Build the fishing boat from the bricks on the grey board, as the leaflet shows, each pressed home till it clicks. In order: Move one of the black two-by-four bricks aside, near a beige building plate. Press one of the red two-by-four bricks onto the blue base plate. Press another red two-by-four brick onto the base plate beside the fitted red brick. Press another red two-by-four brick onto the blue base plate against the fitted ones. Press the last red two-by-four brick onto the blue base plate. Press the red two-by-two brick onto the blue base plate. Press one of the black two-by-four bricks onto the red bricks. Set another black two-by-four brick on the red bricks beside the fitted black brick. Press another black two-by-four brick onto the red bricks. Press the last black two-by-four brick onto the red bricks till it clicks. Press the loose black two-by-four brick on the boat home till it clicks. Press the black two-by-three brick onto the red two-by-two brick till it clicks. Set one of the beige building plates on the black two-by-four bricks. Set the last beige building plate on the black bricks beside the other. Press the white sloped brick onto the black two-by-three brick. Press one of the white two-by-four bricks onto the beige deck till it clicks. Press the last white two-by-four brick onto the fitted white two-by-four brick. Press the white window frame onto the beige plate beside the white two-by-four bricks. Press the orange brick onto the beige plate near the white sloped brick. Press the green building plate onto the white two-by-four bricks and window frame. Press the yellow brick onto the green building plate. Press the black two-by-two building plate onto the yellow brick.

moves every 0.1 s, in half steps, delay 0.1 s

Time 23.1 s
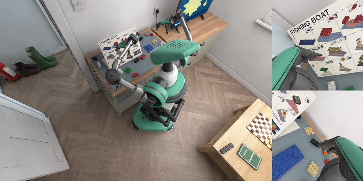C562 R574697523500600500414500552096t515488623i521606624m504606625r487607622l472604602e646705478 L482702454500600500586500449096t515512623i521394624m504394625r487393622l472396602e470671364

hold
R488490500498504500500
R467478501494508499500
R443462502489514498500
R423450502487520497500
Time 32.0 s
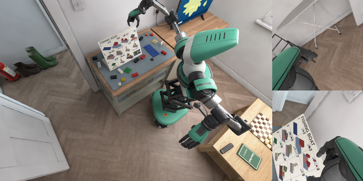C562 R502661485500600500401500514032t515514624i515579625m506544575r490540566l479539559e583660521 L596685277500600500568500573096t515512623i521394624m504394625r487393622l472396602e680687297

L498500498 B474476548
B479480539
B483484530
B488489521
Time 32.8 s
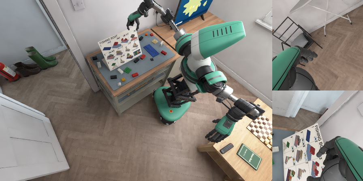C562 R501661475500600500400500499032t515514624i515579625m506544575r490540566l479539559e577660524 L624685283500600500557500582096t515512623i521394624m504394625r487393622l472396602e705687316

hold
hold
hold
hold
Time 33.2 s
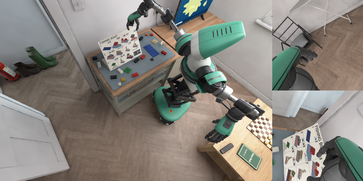C562 R501661476500600500400500499032t515514624i515579625m506544575r490540566l479539559e577660524 L624685284500600500557500582096t515512623i521394624m504394625r487393622l472396602e705687315

hold
R498504500 L500504500
R498518500e509500502 L498516500e510492518
R496534501e513508501 L496532499500500498500e514496530
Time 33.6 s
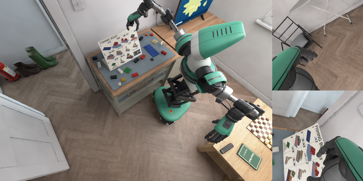C562 R501662476500600500400500499032t515514624i515579625m506544575r490540566l479539559e578660524 L624686284500600500557500582096t515512623i521394624m504394625r487393622l472396602e706687317

R496548501500500498500e511524502 L496546499e509510533
R496556499e507534503 L496552499e507524535
R498554498e505540503 L498554500e505530534
R500544500e500542502 L500546502502500500500e499534525
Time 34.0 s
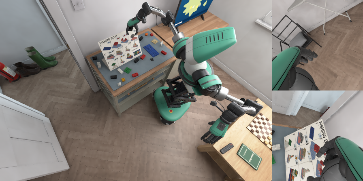C562 R500675475501600500400501499032t515514624i515579625m506544575r490540566l479539559e580667525 L623698283502600500557499582096t515512623i521394624m504394625r487393622l472396602e708691324

R502538500e498542500 L502540500e496536521
R502540500e498542500 L502540498e494540522
R502540500e498544500 L502542500e494544522
R502536502e498542498 L502538502e494544522
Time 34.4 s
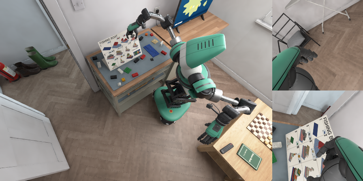C562 R500685475501600500400501499032t515514624i515579625m506544575r490540566l479539559e579677525 L623708283502600500557499582096t515512623i521394624m504394625r487393622l472396602e706699329

R504530501e500540498 L502534502498500502500e492544520
R507520503500500502500e501534496 L504524501e489544517
R507504503e507516494 L506510501e491532508
R504496501
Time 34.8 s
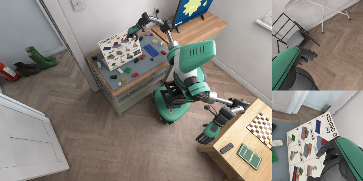C562 R501689476500600500400500499032t515514624i515579625m506544575r490540566l479539559e580684524 L624712284501600500557500582096t515512623i521394624m504394625r487393622l472396602e704708332

R504494501
hold
hold
hold
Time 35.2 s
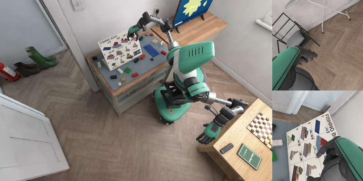C562 R502688476500600500400500499032t515514624i515579625m506544575r490540566l479539559e580683524 L624712284500600500557500583096t515512623i521394624m504394625r487393622l472396602e704708332

R498502498e508490498
Re520478496
Re527472492
Re531470490
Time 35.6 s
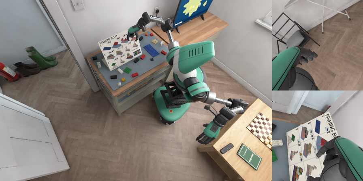C562 R501688476500600500400500499032t515514624i515579625m506544575r490540566l479539559e584679523 L624712284501600500557500583096t515512623i521394624m504394625r487393622l472396602e704708332

Re532468487 L500500500
R500498500e534466485
R500498502e530470486
Re517482492
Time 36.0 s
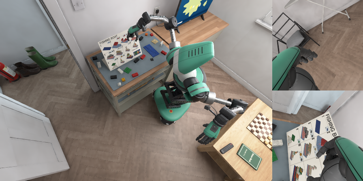C562 R501688476501600500400501499032t515514624i515579625m506544575r490540566l479539559e590672520 L624712284501600500557500582096t515512623i521394624m504394625r487393622l472396602e704708332

hold
R500500500500500502500
hold
R500500500
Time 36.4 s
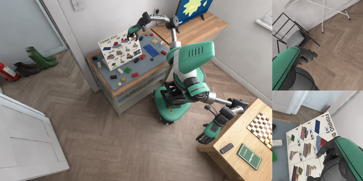C562 R501688476500600500400500499032t515514624i515579625m506544575r490540566l479539559e591672520 L624712284501600500557500582096t515512623i521394624m504394625r487393622l472396602e704708332

R506498507
R515492525502494500500
R531482549504488499500
R546474572504484499500
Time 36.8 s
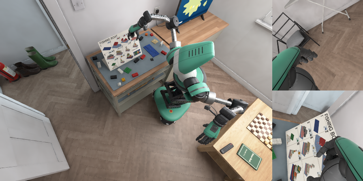C562 R505686481500600502400500495032t515514624i515579625m506544575r490540566l479539559e593675524 L624712284501600500557500582096t515512623i521394624m504394625r487393622l472396602e704708332

R557470588506480499500
R564472601506478501500
R567476607508476500500
R570482610508476498500
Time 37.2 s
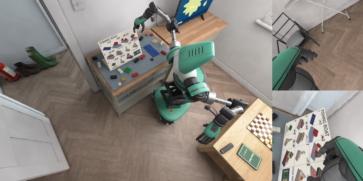C562 R517680502498600505402499479032t515514624i515579625m506544575r490540566l479539559e597689533 L624712284501600500557500582096t515512623i521394624m504394625r487393622l472396602e704708332

R570488612508476498500e509556523
R570494612508474500500e530536516
R572496612508474500500e555512509
R573496614509476502500e570492502
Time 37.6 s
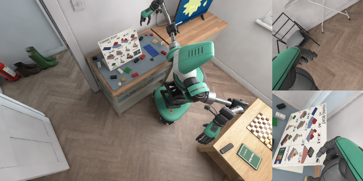C562 R532678526495599509408499460032t515514624i515579625m506544575r490540566l479539559e603697537 L624712284501600500557500582096t515512623i521394624m504394625r487393622l472396602e704708332

R554500613509476502500e563474491
R515500609509476502500e527458484
R467498588509476502500e476452483
R419498543509478502500e438452478
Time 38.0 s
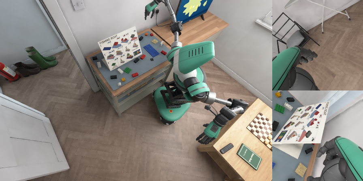C562 R535678548491599513417500444032t515514624i515579625m506544575r490540566l479539559e608690534 L624712284501600500557500582096t515512623i521394624m504394625r487393622l472396602e704708332

R390504502507478503500
R377518480507476505500
R376532475508476507500
R383554477506476507500
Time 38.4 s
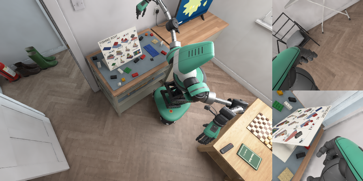C562 R508683546485598515429500429032t515514624i515579625m506544575r490540566l479539559e591682528 L624712284501600500557500582096t515512623i521394624m504394625r487393622l472396602e704708332

R394574479505474505500
R408594482505474505500
R421604484504476507500
R432612486504476507500
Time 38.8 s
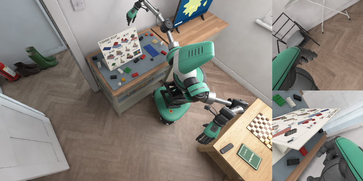C562 R491700543480597515442501419032t515514624i515579625m506544575r490540566l479539559e580687527 L624712284501600500557500582096t515512623i521394624m504394625r487393622l472396602e704708332

R440618488504474507500
R445622489504474507500
R449622488504476507500
R453614489501476506500
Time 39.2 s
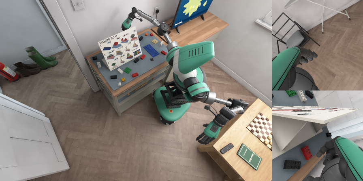C562 R479725541472595514458501409032t515514624i515579625m506544575r490540566l479539559e574696527 L624712284501600500557500583096t515512623i521394624m504394625r487393622l472396602e704708332

R459602490501478506500
R472584494501484506500
R483560497501488504500
R494530499
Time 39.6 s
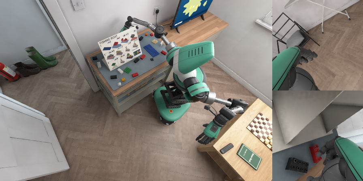C562 R472744539468594510470500404032t515514624i515579625m506544575r490540566l479539559e567702525 L624712284501600500557500582096t515512623i521394624m504394625r487393622l472396602e704708332

hold
hold
hold
R502512502
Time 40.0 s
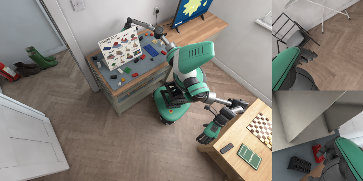C562 R472744539468594510470500404032t515514624i515579625m506544575r490540566l479539559e566702525 L624712284501600500557500582096t515512623i521394624m504394625r487393622l472396602e704708332

R504524501498500500500
R506534501
R506540501
R504538501
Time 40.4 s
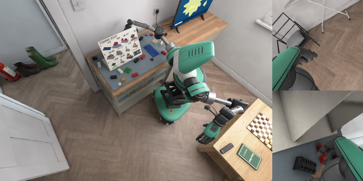C562 R473751539467594509471499404032t515514624i515579625m506544575r490540566l479539559e568705527 L624712284501600500557500582096t515512623i521394624m504394625r487393622l472396602e704708332

R502532500
R500522500
R500512500
R500504500
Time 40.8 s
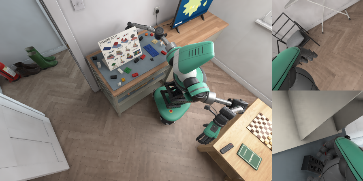C562 R473757539467594509470499404032t515514624i515579625m506544575r490540566l479539559e569707527 L624712284501600500557500582096t515512623i521394624m504394625r487393622l472396602e704708332

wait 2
Rt500503500i500497500
Rt500508500i500492500
Rt500512500i500488500
Rt500511500i500488500
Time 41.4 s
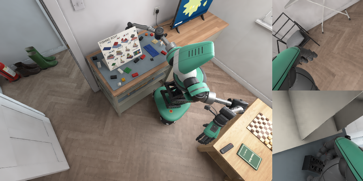C562 R473757539467594509470499404024t515519625i515574625m506544575r490540566l479539559e569707527 L624712284501600500557500582096t515512623i521394624m504394625r487393622l472396602e704708332

Rt500511500i501489500
Rt500502499i500497499m500500499
Rt501506498i501493498m500500498r500500498l500500499
Rt501511496i502488496m500500497r500500497l500500497
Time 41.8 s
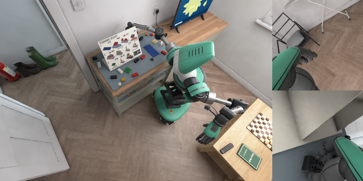C562 R473757539467594509470499404017t515524625i515568626m506544574r490540566l479539559e569707527 L624712284501600500557500582096t515512623i521394624m504394625r487393622l472396602e704708332

Rt501512497m500500497l501500497
R500492500t500514497i501487497m500500497r500500497
R500482500m500500497r500500497l501501498
R500464500m500500497l500500498
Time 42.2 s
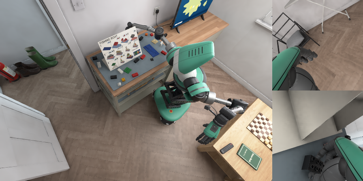C562 R473756539467594509470499404016t515525624i515568625m506544570r490540562l479539556e569706527 L624712284501600500557500582096t515512623i521394624m504394625r487393622l472396602e704708332

R502454500t501513497m500500497r500500497l500500498
R502466500i502486496m500500497l500500498
Rm500500497r500501497l500501498
hold
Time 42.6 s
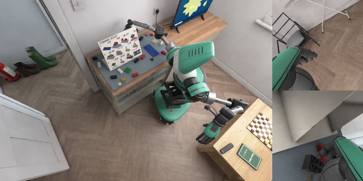C562 R473749539467594509471499404016t516525624i515568625m506544566r490540559l479540553e568704527 L624712284501600500557500583096t515512623i521394624m504394625r487393622l472396602e704708332

Rt500513497m500501497r500501498l500501498
hold
R500498498
Rr500501499l500501499
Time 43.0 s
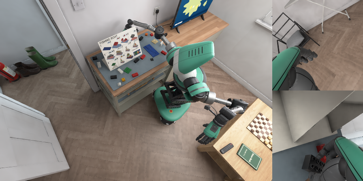C562 R473749539467594509470499404016t516525624i515568625m506545563r490541557l478541551e568704527 L624712284501600500557500582096t515512623i521394624m504394625r487393622l472396602e704708332

hold
hold
R507476503r500501499
R514452507
